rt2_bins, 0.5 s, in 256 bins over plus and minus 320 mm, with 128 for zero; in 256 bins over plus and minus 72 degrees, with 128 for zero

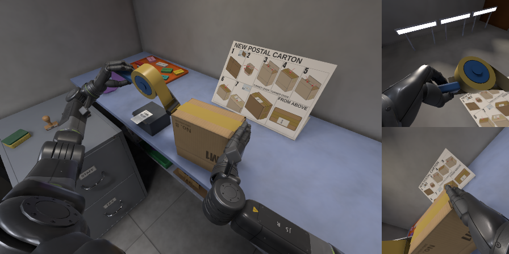R 452 220 976, 50 86 -8, 85 -51 -16, 29, tips 56 104 74, 27 143 97, 4 153 102, -18 145 97, -41 125 83. L 480 589 1048, 78 -60 -17, -10 14 -98, 14, tips 20 -31 125, 19 -62 126, 4 -57 125, -12 -51 120, -25 -58 109. Base. Head 35 40. Camera 94 53 1359, 59 43 -68, 57 -82 -3

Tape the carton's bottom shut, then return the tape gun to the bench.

0 128 129 128 128 128 128 178 128 128 128 128 128 128 128 128 128 128 128 128 128 128 128 129 123 128 124 135 130 255 128 128 128 128 128 128 128 128 128 128 128 128 128 128 128 128 128 128 128 128
